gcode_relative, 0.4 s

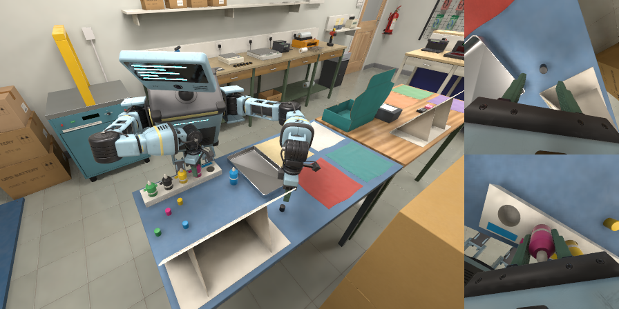R 348 -18 57, -1 0 -100, 86 -51 0, 39. L 629 298 108, 0 0 -100, 87 -49 0, 60. Base. Camera 1089 -61 740, -75 22 -63, 29 96 -1

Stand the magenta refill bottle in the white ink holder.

T1 G91 G1 X0.1 Y0.3 Z-2.3 A0.0 B0.0 C0.0 S33.3
